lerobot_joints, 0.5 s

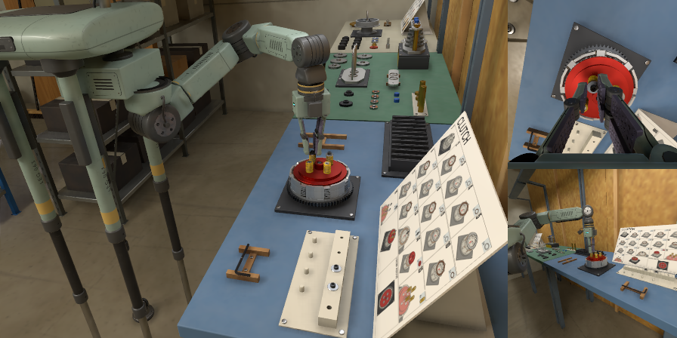R joints -62 114 79 109 64 92 -164, 664 18 134, 0 0 -100, 92 40 0, 15. Torso joints 618. Base. Camera 834 -919 605, -29 82 -49, 95 29 -8
{"j1.pos": -62.2, "j2.pos": 114.2, "j3.pos": 78.5, "j4.pos": 109.2, "j5.pos": 63.6, "j6.pos": 92.3, "j7.pos": -163.5, "grip.pos": 12, "t1.pos": 618.0, "forward.pos": 0.0, "left.pos": 0.0, "turn_left.pos": 0.0}

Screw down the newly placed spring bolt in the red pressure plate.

{"j1.pos": -60.8, "j2.pos": 107.7, "j3.pos": 74.2, "j4.pos": 109.2, "j5.pos": 68.1, "j6.pos": 98.2, "j7.pos": -122.4, "grip.pos": 5, "t1.pos": 617.2, "forward.pos": -0.1, "left.pos": 0.1, "turn_left.pos": 0.0}
